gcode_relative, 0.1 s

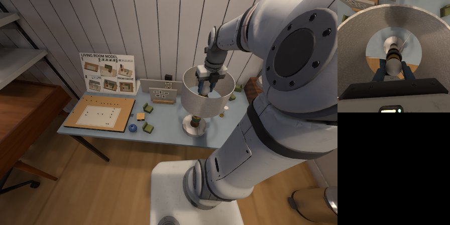R 424 -49 344, 0 0 -100, 12 -99 0, 43. Base. Camera -3 146 752, 60 -3 -80, -6 -100 0

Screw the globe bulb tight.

G91 G1 X0.0 Y0.0 Z0.0 A0.0 B-0.2 C-0.1 S37.5
